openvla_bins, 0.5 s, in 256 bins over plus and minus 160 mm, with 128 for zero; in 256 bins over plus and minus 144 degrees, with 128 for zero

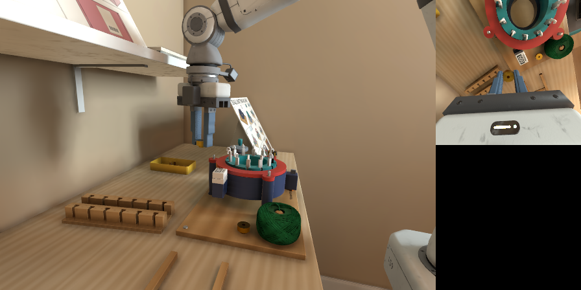R -34 -11 505, -3 98 21, 78 16 -61, 23. Base. Camera 1060, 3 -98 -22

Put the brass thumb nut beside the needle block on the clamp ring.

142 119 178 130 80 117 0 128 128 128
